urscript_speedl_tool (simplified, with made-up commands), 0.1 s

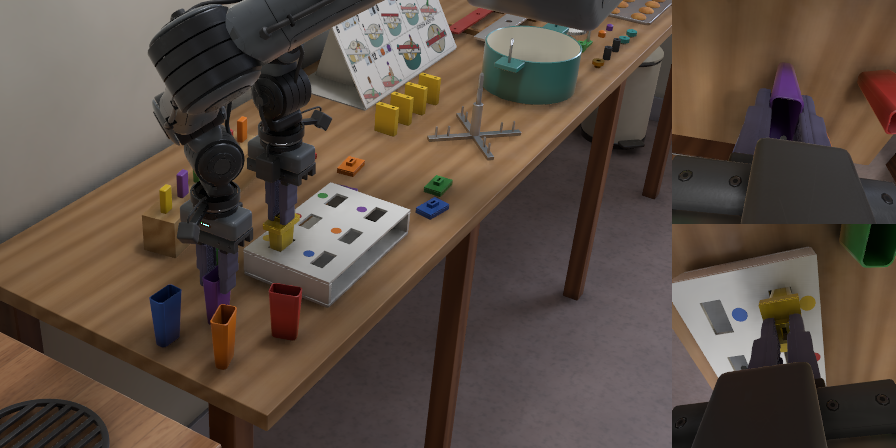R -51 862 1402, 1 100 0, -85 1 53, 12. L -138 895 1263, 1 100 0, 87 -1 -50, 25. Base. Camera 969, 2 53 85, 100 -4 0

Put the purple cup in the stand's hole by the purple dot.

right: speedl(in_tool([0.000, 0.001, -0.060, 0.03, 0.01, -0.03]), a=5)
right: rq_move(175)
left: speedl(in_tool([0.000, 0.000, 0.000, 0.00, 0.00, 0.00]), a=5)
left: rq_move(195)
set_base([0.000, 0.000, 0.00])
